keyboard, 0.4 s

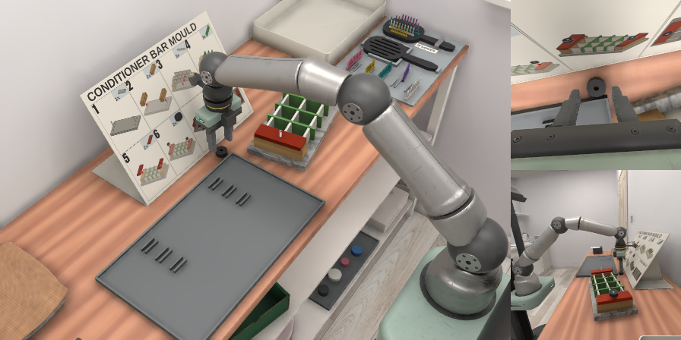R -90 1013 1064, 0 100 0, 69 0 73, 45. Camera 1062, 0 72 69, 100 0 0

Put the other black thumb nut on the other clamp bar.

> f21 w1
